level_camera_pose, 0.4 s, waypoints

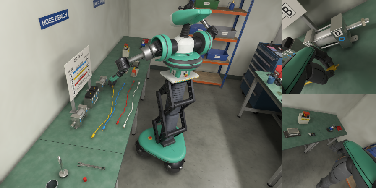R 415 424 1975, 0 100 0, -47 0 88, 96, tips 15 -12 123, 21 106 124, 4 106 125, -13 107 122, -28 104 102. L -222 959 1553, -3 100 3, 97 2 26, 7, tips 15 -37 124, 24 -59 125, 7 -59 125, -10 -42 56, -22 -42 51. Base. Camera 992, 4 56 83, 100 -6 0
R604606744500600500453500588096t500500500i500500500m500500500r500500500l500500500 L444740638497600503597502526007t500500500i500500500m500500500r500500500l500500500 B500500500

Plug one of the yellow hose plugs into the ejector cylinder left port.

L450732635503600505576494565000t510448460i494529484m497529481r500500501
